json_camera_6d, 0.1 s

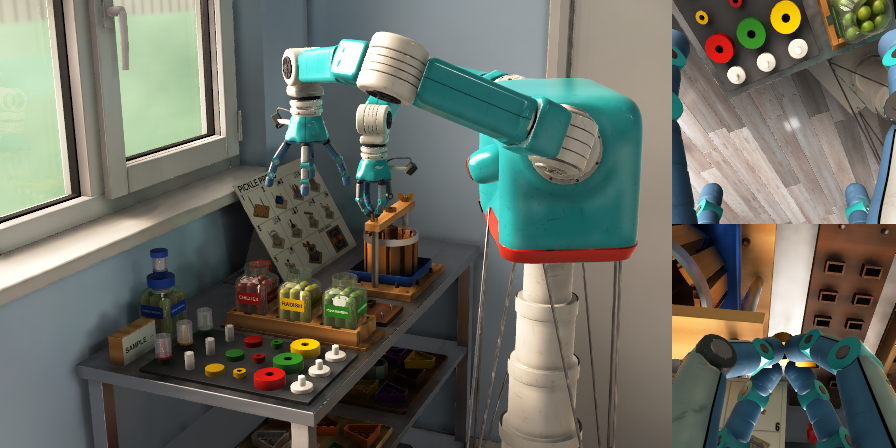R 88 -28 2020, 1 96 27, -89 13 -43, 6, tips 0 -9 122, 10 0 123, 0 10 123, -11 0 122. L -53 -81 1650, 2 96 27, 5 -27 96, 126, tips 0 73 123, 73 0 123, 0 -73 123, -73 0 123. Base. Camera 732, -1 -96 -27
{"right": {"position": [0.088, -0.028, 2.020], "rotation": [0.449, 0.231, -0.863, -0.894, 0.131, -0.429], "gripper": 0.006, "thumb": [0.000, -0.009, 0.122], "index": [0.010, 0.000, 0.123], "middle": [0.000, 0.010, 0.123], "ring": [-0.011, 0.000, 0.122]}, "left": {"position": [-0.053, -0.081, 1.650], "rotation": [-0.999, 0.004, 0.049, 0.047, -0.268, 0.962], "gripper": 0.126, "thumb": [0.000, 0.073, 0.123], "index": [0.073, 0.000, 0.123], "middle": [0.000, -0.073, 0.123], "ring": [-0.073, 0.000, 0.123]}, "base": [0.000, 0.000, 0.000]}

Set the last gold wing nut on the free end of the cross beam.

{"right": {"position": [0.090, -0.053, 2.043], "rotation": [0.461, 0.237, -0.855, -0.887, 0.139, -0.439], "gripper": 0.000, "thumb": [0.000, -0.006, 0.120], "index": [0.001, 0.000, 0.118], "middle": [0.000, 0.001, 0.118], "ring": [-0.004, 0.000, 0.118]}, "left": {"position": [-0.053, -0.081, 1.650], "rotation": [-0.999, 0.002, 0.049, 0.047, -0.268, 0.962], "gripper": 0.126, "thumb": [0.000, 0.073, 0.123], "index": [0.073, 0.000, 0.123], "middle": [0.000, -0.073, 0.123], "ring": [-0.073, 0.000, 0.123]}, "base": [0.000, 0.000, -0.001]}
